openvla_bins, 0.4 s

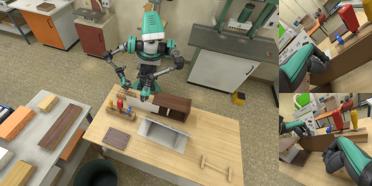R -75 -51 1368, 80 56 22, -33 71 -62, 0, tips 21 44 81, 17 48 125, 6 44 74, -10 40 66, -23 39 60. L 27 65 1263, -7 76 65, 34 -59 73, 0, tips 16 -38 123, 24 -49 125, 6 -49 125, -10 -43 56, -22 -41 51. Base. Camera 1209, 3 -60 -80

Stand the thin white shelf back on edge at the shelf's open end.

128 128 128 128 128 128 0 128 128 128 128 128 128 128 128 128 128 128 128 128 128 128 138 131 127 128 129 127 0 128 128 128 128 128 128 128 128 128 128 128 128 128 128 128 128 128 128
